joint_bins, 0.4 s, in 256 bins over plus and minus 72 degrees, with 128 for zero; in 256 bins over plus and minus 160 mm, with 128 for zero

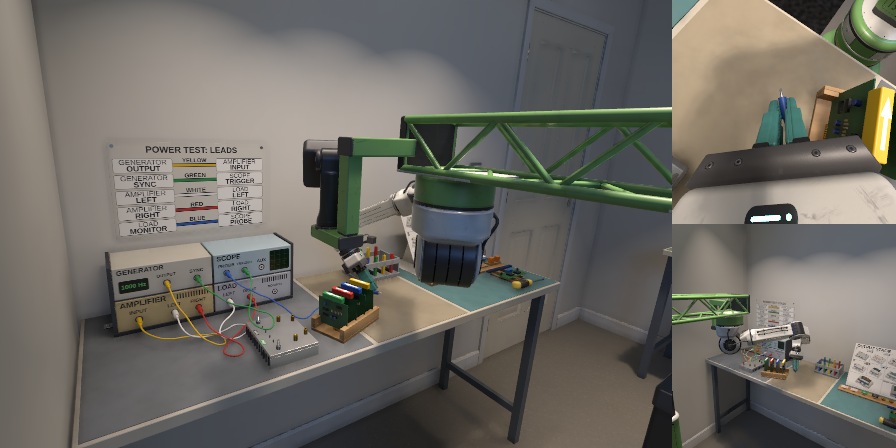R joints 45 101 -122 75 -74 102 156, 755 -173 68, -55 -31 -78, -66 73 18, 11. Torso joints 336. Base. Camera -114 539 548, 82 -53 -24, -54 -84 4

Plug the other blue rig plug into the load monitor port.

116 138 130 135 108 119 110 0 128 128 128 128
